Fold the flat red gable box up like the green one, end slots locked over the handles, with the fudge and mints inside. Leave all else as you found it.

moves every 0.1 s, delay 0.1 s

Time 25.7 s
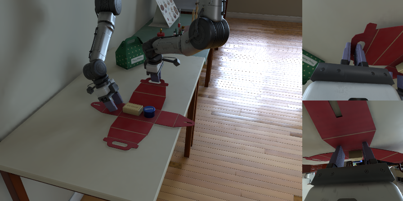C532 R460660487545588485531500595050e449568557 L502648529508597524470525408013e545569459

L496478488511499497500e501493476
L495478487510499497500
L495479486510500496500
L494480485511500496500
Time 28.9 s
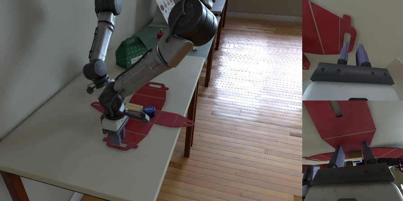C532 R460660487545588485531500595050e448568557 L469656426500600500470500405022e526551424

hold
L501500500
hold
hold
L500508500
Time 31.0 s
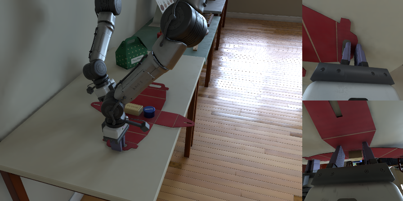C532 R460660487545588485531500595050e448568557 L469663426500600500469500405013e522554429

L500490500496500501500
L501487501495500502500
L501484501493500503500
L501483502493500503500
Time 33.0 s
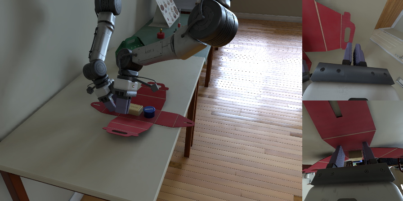C532 R460660487545588485531500595050e448568556 L473631438483584449474446420008e540552422

hold
hold
L500500499500500500505
L500500500
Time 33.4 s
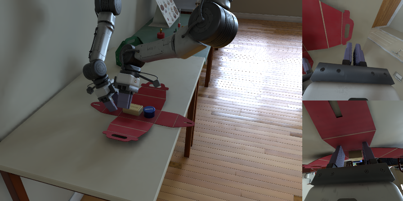C532 R460660487545588485531500595050e448568556 L474630440482582446475443422008e540552423

R500500500
hold
hold
L500500500500500500497
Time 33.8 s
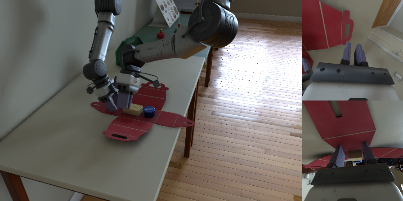C532 R460660487545588486531500595050e448568556 L474630440482582446475443422013e540552423

hold
R500500500500500500460 L500500500500500500540
R500494500500500500460 L503500507500500501540
R500485500500500500460 L507501517500501502540
R501473500500500500460 L513502533499503503540
R501464498500500499465 L519501546499504504540e508513518
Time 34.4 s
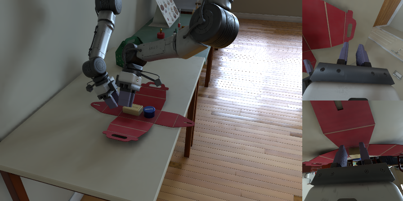C532 R460654487544588485531500595026e449567560 L476630447479581445475441423033e542555426

R500463485499501498500 L523501558499504505540e509516524
R499468468499501497500 L525502564499504507540e510518530
R499477451498500495500 L526502566499505507540e510519536
R499485443498500494500 L527502566499505507534e518519543
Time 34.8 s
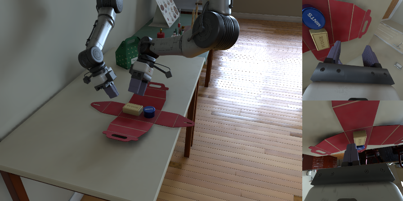C532 R460641475548586484531500595000e449568557 L486631473469578446475438425069e545562438

R498490440498500494500 L527502567499505507500e523519549
R498492440498500494500 L528502568499505506500e528517554
R498492440498500495500 L527501568499505507500e528513556
R498491441498500495500 L527501566499505507500e526508556
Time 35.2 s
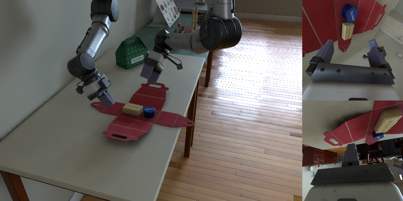C532 R460638451555581482531500595000e447571535 L496631501458573447476434428093e556569460

R498491446498500495500 L526501562499505506500e524504555
R498493452498500495500 L523501556499504505500e518501549
R498495464499500497500 L518501544499503504500
R499496475499500498500 L512501530500503503500
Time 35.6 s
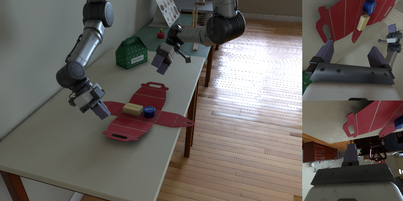C532 R460635431561577480531500595000e444570515 L505632524449569448477431431093e562569480

R499498486 L506501515
L502500506
L500500501500500500500
hold
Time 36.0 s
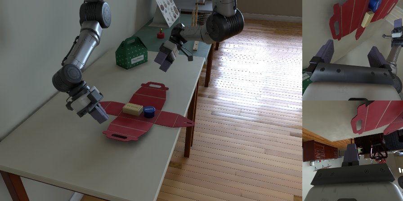C532 R460634427561577480531500595000e443569512 L507632529447568449477431431093e562569483

hold
R499503500e502503500 L500503499e500504500
R499510500e502510500 L500510499e500510500
R500516500e501516500 L500516500e500516500
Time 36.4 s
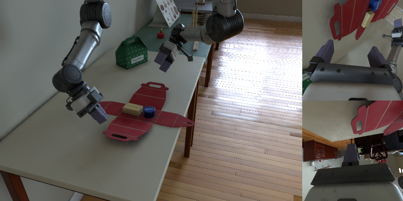C532 R460636427561577480531500595000e444571512 L507634528447568449477431431093e562571483

R500516500e500517501 L500516500e500517500
R500510500e500511501 L500510500e500511500
hold
hold
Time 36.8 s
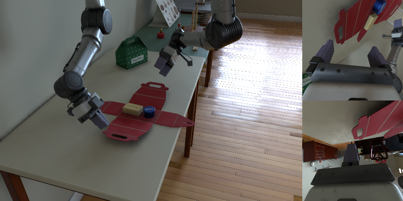C532 R460640427561577480531500595000e444575512 L507638528447568449477431431093e563576483

L500500500
R500500500
hold
R499512496 L499511497499500501500
R496530489 L497528491498500501500
R495541487 L495536486498500501500
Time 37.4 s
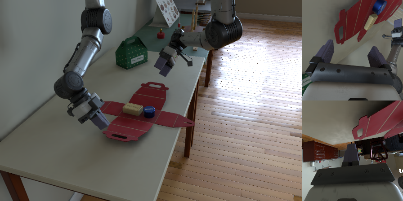C532 R460642427561577480531500595000e443575510 L507640528447568449478431431093e562576484

R496538493 L494527485
R500529502 L495513487
R503516507 L497504489
R503505507 L497500490e497501490
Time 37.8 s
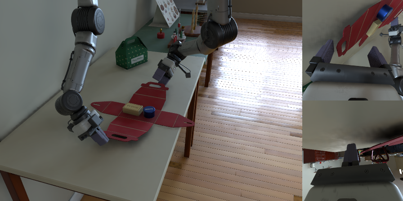C532 R459658424561576480531500595000e439570496 L504651522446566448478429433093e559576483

R501496505 L497496492
R501490505 L498490495
R502482506 L498482494
R504475509 L498475492501500499500
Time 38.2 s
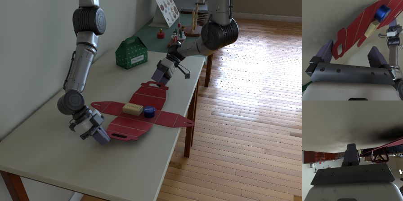C532 R459656426561577480531500595000e440572500 L504649519446566448478429433093e559576480

R505469513 L496472488504500498500
R506468516 L495472485507500498500e509496471
R507468518 L493473482509500497500
R507470519e514504531 L493475480509500497500
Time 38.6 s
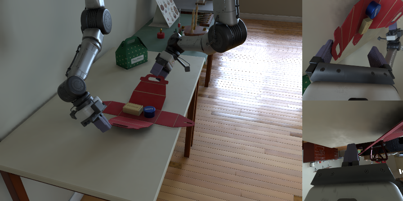C532 R461643432561577480531500595000e445576518 L502636514448572453476435428093e564574467

R508472521 L492477477509499497500
R509474524 L491479476509500497500
R509476526 L490480474509500497500
R509478527 L490483473508500497500e502490469
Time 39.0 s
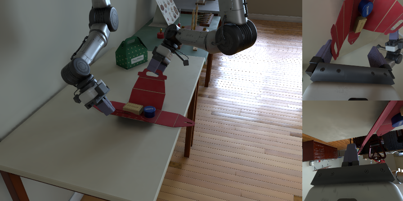C532 R464631441561577480531501595000e449577531 L499627504452580463473447420093e568571455

R511480529 L490485471507500498500e500489469
R511483530 L490488471506500498500e500489472
R512487531 L490490472e500490477
R512490532 L491491474e500492481
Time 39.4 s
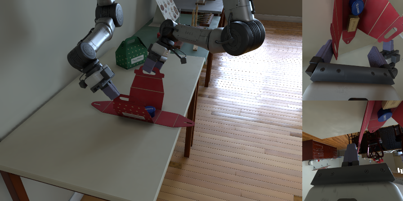C532 R468624451561577480531500595000e452576541 L496621494454584471472456415093e568567446

R512493533 L491493476e499492483
R512496533 L492496478e499493485
R511499531 L493498482e499494488
R510501527 L495499487e499496492
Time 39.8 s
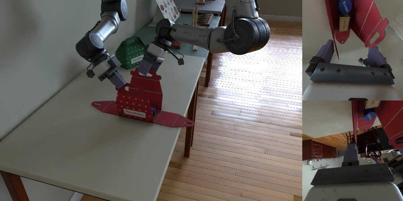C532 R473620466561577480531500595000e457573557 L492618483455584472472456415093e568563437

R507503521 L497499493e500497495
R505503513 L499500496e500499497
R502502505 L500500498
hold
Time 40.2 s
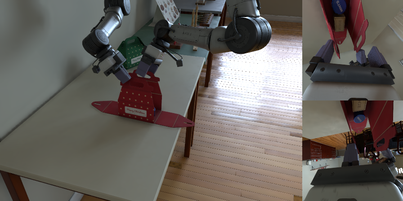C532 R475621474561577480531500595000e458571563 L491618480455584472472456415093e568563436

R500500500
hold
L500502500502500499460
L500507499509500497460
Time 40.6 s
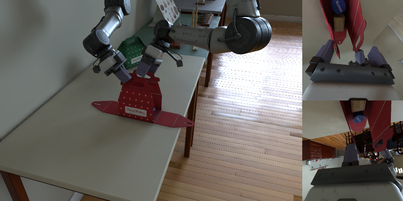C532 R475621474561577480531500595000e458571563 L491618480455585472472457414093e568563436

L499513497516500494460
L499517495521501492500
R497502501 L499518495522501492460e494487477
R489506504500500499500 L499516496521501493460
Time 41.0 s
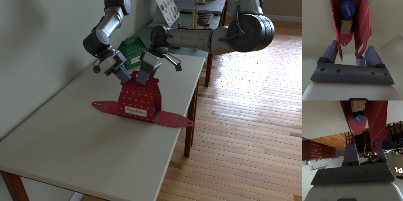C532 R475621474561577480531500595000e458571563 L491624478463593497468484406066e567559429

R477511508500501499500 L499512497516500494460
R465518513500501498500e480501507 L499506499509500497460
R461526518499501498500e478500508 L500502500503500499490
R468536521499501497500e480500507 L500500501500500500490
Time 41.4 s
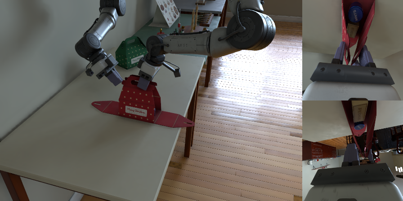C532 R463628479563575479532500595000e450571565 L491628478467594511468500405030e566556425

R480544522499500497500e485501504 L500500500500500500490
R495548521499500496500e492502499 L500500500500501500490
R505544517498500497500e498502495 L501499499500501500491
R511533509 L500499500500500500490
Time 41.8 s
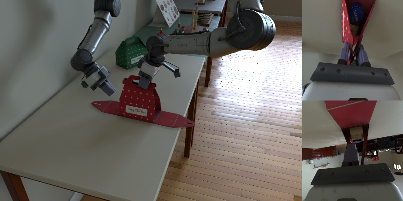C532 R458645486566571478532500595000e446572566 L490628478467594511467500405017e566556425

R511520502500500499500 L500500500500500500493
R507509499 L500500500
hold
R500500501500500501500 L500500500500500500494
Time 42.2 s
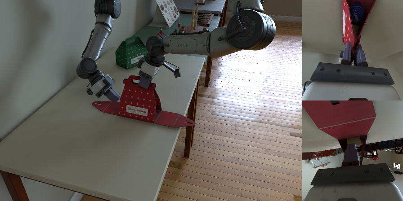C532 R461652487567570477532500595000e447572563 L490628478467594511467500406012e566556425

L500500500500500500495
hold
hold
hold
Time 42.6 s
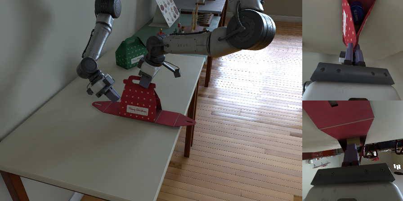C532 R461652488567571477533500595000e447572563 L490628478467594511467500406004e566556425

L500500500500499500490
hold
L500500500500500500500
hold
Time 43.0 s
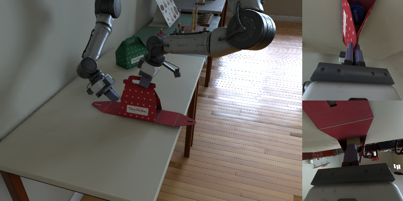C532 R461652488567571477532500595000e447572563 L490628478467594511468500405003e566556425

hold
R505502497
R511504495
R516504493
R516502494500500500538
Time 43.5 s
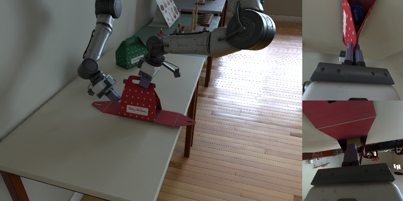C532 R464653486567571477532500595000e449573561 L490628478467594511468500405003e566556425

R514501494
R511501496
R507500498
hold
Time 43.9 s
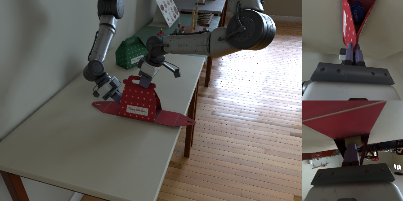C532 R470654484567571477532500595004e451573560 L490628478467594511468500405003e566556425

L502500500
R500501500 L503501499
L503502499
L501503499
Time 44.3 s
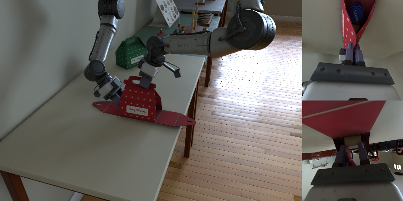C532 R470654484567571477532500595037e451573560 L491628477467594511468500405003e566556425

L500505500
R498500501 L499509500
R493498503 L499512500
R487495506 L499516501
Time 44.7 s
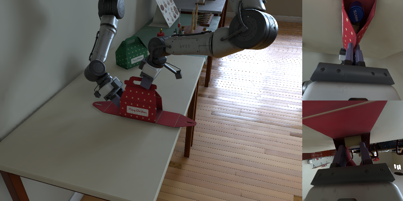C532 R470654484567571477532500595038e450573560 L491629477465593512468500405003e567556425

R479492509e493498509 L499518501
R473489511500500500537e490497511 L499518501
R468487512501500502500e486497514 L499515501
R465485512501500503500e484496516 L499512501
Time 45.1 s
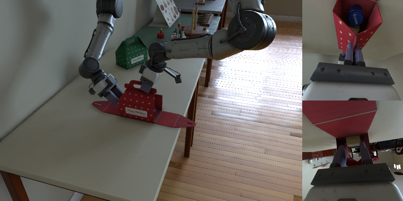C532 R461650488567571477533500595038e446572565 L491634477465593512468500405003e566558427

R464483514502500504500e484495517 L499508501
R464483514502500505500e483494517
R466484512502500505500e484494515 L499501500
R470486511501500504500e486494513 L499497500
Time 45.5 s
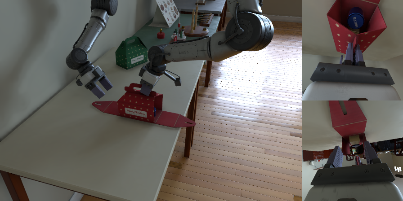C532 R446643493562576479533500595068e439569572 L491636477466593512468500405003e566558427

R478489508501500503500 L500495500
R485493506501500502500 L500495500
R493497503 L500497500
R498499501500500501500
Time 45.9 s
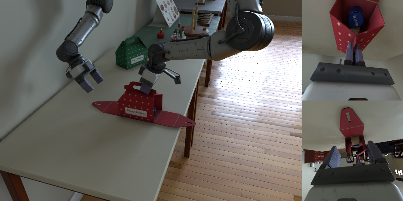C532 R438640496559578480533500595075e436568574 L491634477466593512468500405003e566558427

hold
hold
R493505502500500500460 L500499499
R485511505501500501460 L501497498500500500500
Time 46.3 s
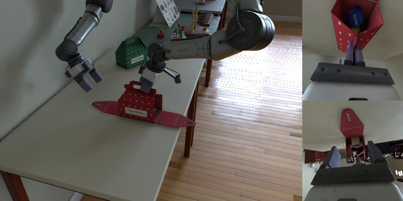C532 R437639496558579480533500595075e435568574 L491634477466593512468500405003e566557427

R475518509501500503460 L504496497501500503500
R471524511501500503500 L508497497502500506500
R476530510501500503460e489504489 L509497497503500507500
R485532506501500502460e495507485 L508497498503500507500
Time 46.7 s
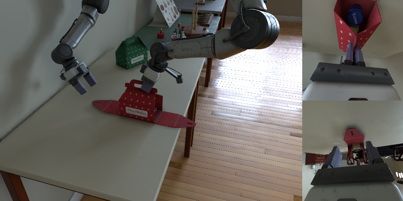C532 R428646499556581481533500595063e430568573 L493632477462592513468500405003e570556426

R499529500500500501460 L505498498
R506523497500500501500
R512514496 L499501500
R513505495 L499502501499500499500
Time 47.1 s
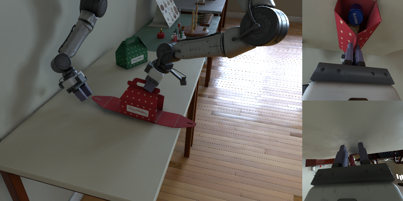C532 R426659499554582481532500595022e430571566 L495631476457589515468500405003e574554426

R510500497 L496503502498500497500
R505499499 L494504503498500494500e483505499
R504498499 L492504503498500494500e481505498
R506495497 L493504502498500496500
